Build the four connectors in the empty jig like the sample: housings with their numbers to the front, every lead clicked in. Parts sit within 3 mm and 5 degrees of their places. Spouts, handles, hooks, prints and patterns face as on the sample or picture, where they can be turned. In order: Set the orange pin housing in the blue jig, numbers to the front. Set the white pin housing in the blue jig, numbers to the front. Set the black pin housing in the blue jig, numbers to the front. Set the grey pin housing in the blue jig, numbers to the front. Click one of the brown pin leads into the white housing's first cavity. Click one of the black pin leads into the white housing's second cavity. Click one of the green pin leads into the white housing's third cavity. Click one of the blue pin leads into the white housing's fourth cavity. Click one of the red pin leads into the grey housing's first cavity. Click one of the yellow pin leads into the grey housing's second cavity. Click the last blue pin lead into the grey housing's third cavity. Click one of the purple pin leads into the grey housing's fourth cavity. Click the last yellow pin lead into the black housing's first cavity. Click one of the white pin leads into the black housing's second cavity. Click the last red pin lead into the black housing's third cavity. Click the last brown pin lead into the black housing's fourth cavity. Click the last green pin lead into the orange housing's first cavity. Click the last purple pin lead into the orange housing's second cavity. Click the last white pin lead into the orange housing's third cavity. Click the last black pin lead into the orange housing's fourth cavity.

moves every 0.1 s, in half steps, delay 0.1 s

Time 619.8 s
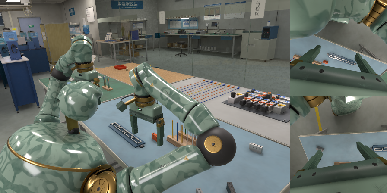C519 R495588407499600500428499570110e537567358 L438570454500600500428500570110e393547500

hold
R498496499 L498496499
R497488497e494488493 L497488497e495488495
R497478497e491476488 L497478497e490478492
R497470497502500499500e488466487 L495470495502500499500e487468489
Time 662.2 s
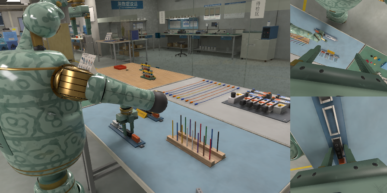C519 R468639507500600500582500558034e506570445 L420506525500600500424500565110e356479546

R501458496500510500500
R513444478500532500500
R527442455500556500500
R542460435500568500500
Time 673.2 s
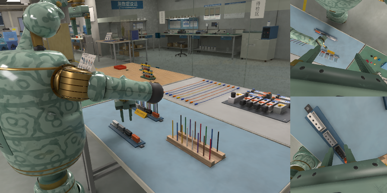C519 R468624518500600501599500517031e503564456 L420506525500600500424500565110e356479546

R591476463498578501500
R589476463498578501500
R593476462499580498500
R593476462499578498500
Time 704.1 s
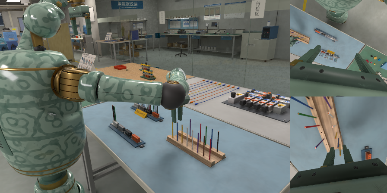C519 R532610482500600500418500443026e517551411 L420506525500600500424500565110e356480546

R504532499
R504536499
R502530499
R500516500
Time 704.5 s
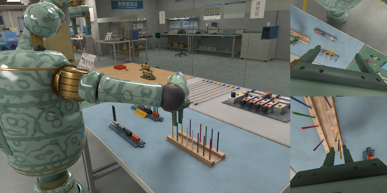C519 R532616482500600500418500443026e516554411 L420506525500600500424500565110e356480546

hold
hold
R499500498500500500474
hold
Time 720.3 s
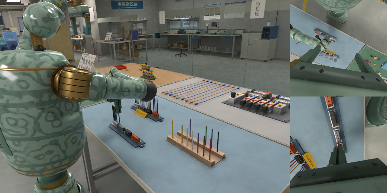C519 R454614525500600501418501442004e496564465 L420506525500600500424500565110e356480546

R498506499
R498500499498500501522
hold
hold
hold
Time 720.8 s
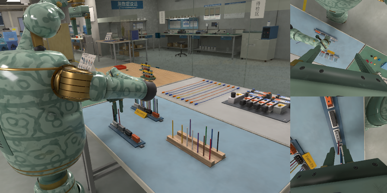C519 R454614525500600500418500442026e496564465 L420506525500600500424500565110e356480546

hold
hold
hold
R500478500
R503456497
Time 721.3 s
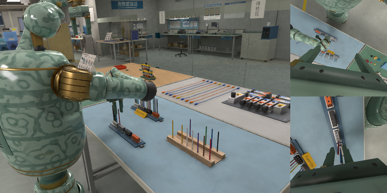C519 R454614525500600500418500442026e496564465 L420506525500600500424500565110e356480546

R524440489
R548436477
R571458464
R587486455
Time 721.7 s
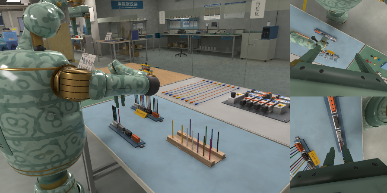C519 R459602522500600500418500442026e501557463 L420506525500600500424500565110e356480546

R597498453
R596500451
R596502451
R595502453
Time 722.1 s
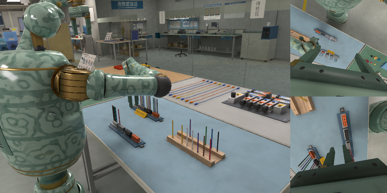C519 R480601512500600500418500442026e511554446 L420506525500600500424500565110e356480546

R597500453
R595500453
R595500451
R596502451
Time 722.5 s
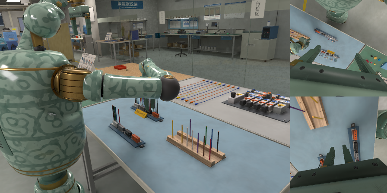C519 R502601501499600500419500442026e516552430 L420506525500600500424500565110e356480546

R593506454
R588512457
R560530469
R531542483
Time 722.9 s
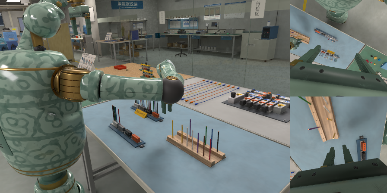C519 R523603491499600501418500442026e517550418 L420506525500600500424500565110e356480546

R512534492
R502520499499500498500
R498508501
hold
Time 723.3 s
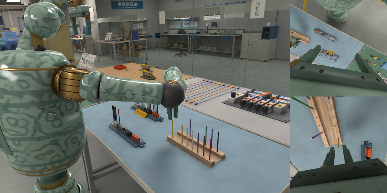C519 R527610489499600500418500442026e517553417 L420506525500600500424500565110e356480546

hold
hold
hold
R502516499
R504532499
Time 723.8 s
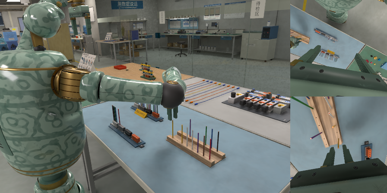C519 R527611489500600500418500442026e517553417 L420506525500600500424500565110e356480546

R502534499
R499530498
R498516499
R498504501
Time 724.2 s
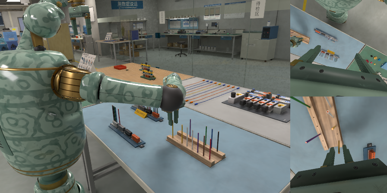C519 R528618489500600500418500442026e516556417 L420506525500600500424500565110e356480546

hold
hold
R499500498500500500474
hold
hold
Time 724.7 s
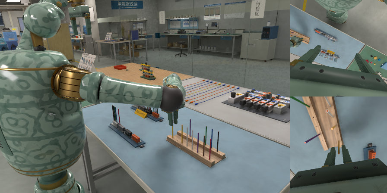C519 R528618489500600500418500442005e516557417 L420506525500600500424500565110e356480546

R500498500
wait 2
R498480501
R496458501
R481442507
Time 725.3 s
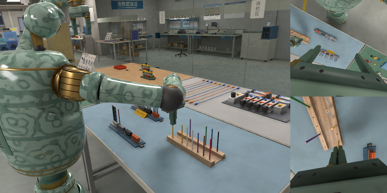C519 R528616489500600500418500442004e516556417 L420506525500600500424500565110e356480546

R459436517
R432452531
R412476541
R404488545
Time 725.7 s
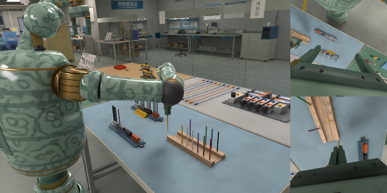C519 R519604493500600500418500442004e517551420 L420506525500600500424500565110e356480546

R403492545
R404492545
R404490545
R403490545
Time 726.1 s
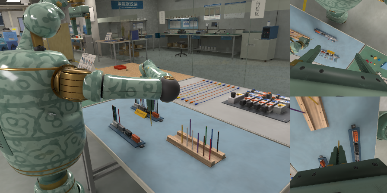C519 R498602503500600500419500442004e515553433 L420506525500600500424500565110e356480546

R403492545
R403492545
R404492545502500501500
R404496545
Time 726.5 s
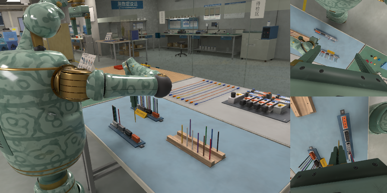C519 R478601512500600499419500442004e509554450 L420506525500600500424500565110e356480546

R411506539
R439526527
R468542513
R490534503
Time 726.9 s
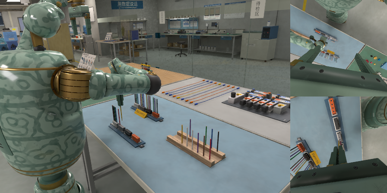C519 R458603522501600500419500442004e500557463 L420506525500600500424500565110e356480546

R498518501
R500508500
hold
hold
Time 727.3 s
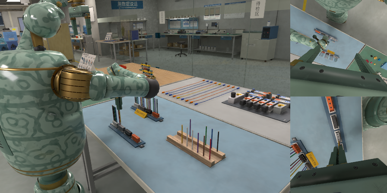C519 R456608522500600500418500442004e499560464 L420506525500600500424500565110e356480546

hold
hold
R499504498
R499510498
R499512498
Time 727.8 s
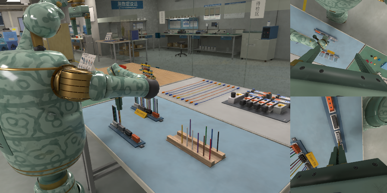C519 R456609522500600500419500442004e499561463 L420506525500600500424500565110e356480546

R499510498
R499512498
R500516500
R500518500
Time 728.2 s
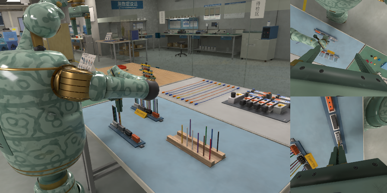C519 R456611522500600500419500442004e499562463 L420506525500600500424500565110e356480546

R500518500
R500514500
R500510500
R499510498
hold
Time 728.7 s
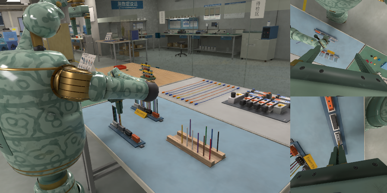C519 R456614522500600500418500442004e498564463 L420506525500600500424500565110e356480546

hold
R500506500
R500500500500500500522
hold
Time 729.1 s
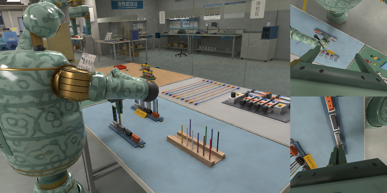C519 R456614522500600500419500442006e498564463 L420506525500600500424500565110e356480546

hold
hold
hold
hold
hold
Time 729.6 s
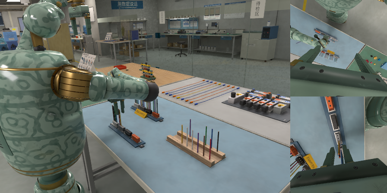C519 R456614522500600500419500442026e498564463 L420506525500600500424500565110e356480546

R499478498
R503456497
R522442488
R543436476
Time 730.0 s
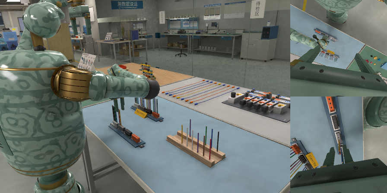C519 R457610522500600500418500442026e499561463 L420506525500600500424500565110e356480546

R567458463
R585484454
R592498450
R594500449
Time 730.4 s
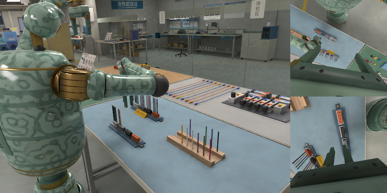C519 R471601515500600501419500442026e508555452 L420506525500600500424500565110e356480546

R592502450
R594500449498500499500
R594500449
R592500450
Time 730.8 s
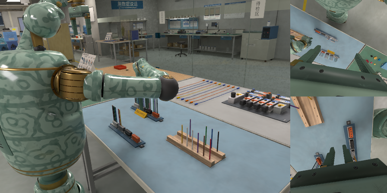C519 R494601502500600500419500442026e515553434 L420506525500600500424500565110e356480546

R594500449
R592500450
R594500449
R592500450
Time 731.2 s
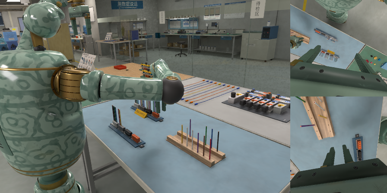C519 R513601492500600500419500442026e517550419 L420506525500600500424500565110e356480546

R592500450
R592500450
R594502449498502499500
R594502449
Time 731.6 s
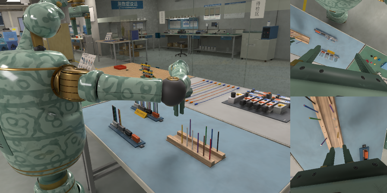C519 R537601479499600500418500442026e517548410 L420506525500600500424500565110e356480546

R593500452
R592500450
R592504450
R585514454
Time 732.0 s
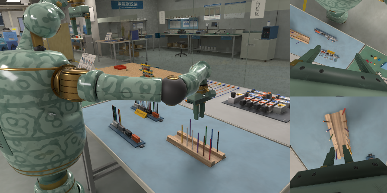C519 R557602468499600500418500443026e517546407 L420506525500600500424500565110e356480546

R558530470
R531542485
R512534497
R502518499
